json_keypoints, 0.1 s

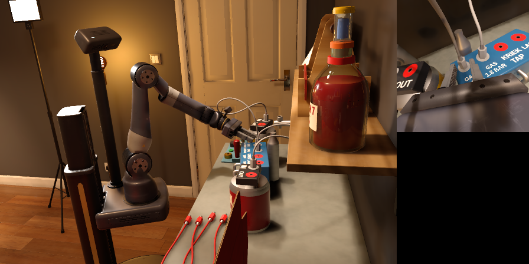R 560 -23 181, 77 -50 -41, -54 -84 0, 33. Base. Camera 171 -1407 733, 11 94 -34, 99 -14 -8
{"arm": {"points": [467.8, 36.8, 229.6, 574.0, -0.8, 180.8, 545.4, -45.0, 180.9]}, "base": [0.0, 0.0, 0.000]}

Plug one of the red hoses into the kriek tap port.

{"arm": {"points": [430.4, 31.6, 245.5, 536.2, -1.5, 192.7, 509.2, -46.6, 193.0]}}
